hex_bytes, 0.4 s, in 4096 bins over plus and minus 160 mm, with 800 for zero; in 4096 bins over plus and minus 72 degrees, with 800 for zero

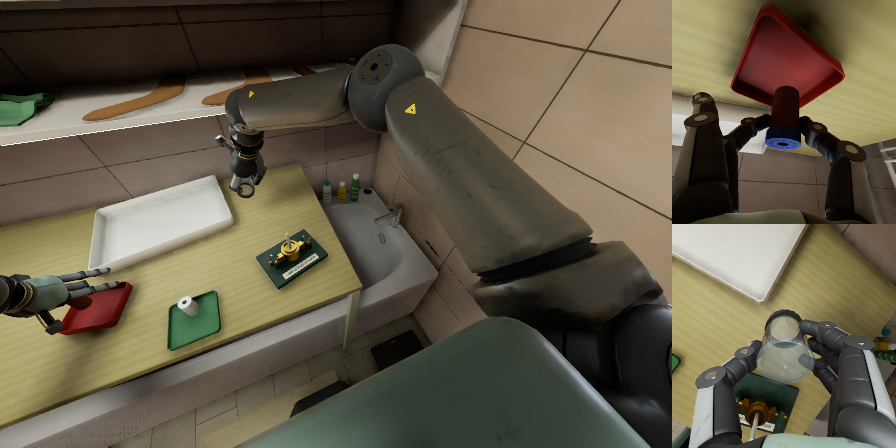R -284 443 571, -36 89 29, 43 -12 89, 48, tips 0 -32 145, 23 26 146, 0 33 146, -23 24 145. L -686 562 245, -33 87 37, -74 1 -67, 27, tips 0 24 144, 23 -85 143, 0 -21 146, -23 -85 143. Base. Camera 663, 0 75 67, 100 0 0

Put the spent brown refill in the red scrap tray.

800800800800800800BD680080080080080080080080080080080080080A7D480E800800800E6E80080080080080080080080E7FE800800800800800800
